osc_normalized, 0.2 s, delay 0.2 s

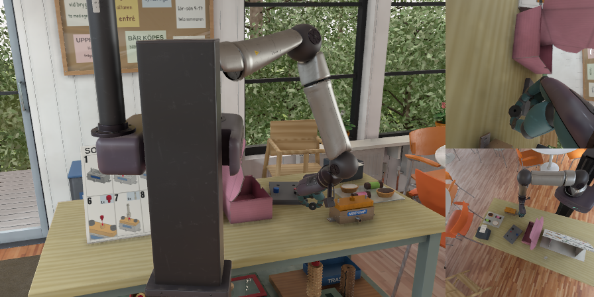R 361 -322 52, 54 -25 -80, 35 93 -6, 9, tips 15 30 124, 16 63 126, 7 45 63, -10 42 56, -22 42 50. Base. Camera -823 -139 589, 96 8 -28, 8 -100 -2

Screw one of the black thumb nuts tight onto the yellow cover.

[-0.002, -0.004, 0.036, 0.057, 0.057, -0.204, 1.00, 0.000, 0.000, 0.000, 0.000, 0.000, 0.000, 0.000, 0.000, 0.000, 0.000, 0.000, 0.000, 0.000, 0.000, 0.000, 0.000, 0.000, 0.000]
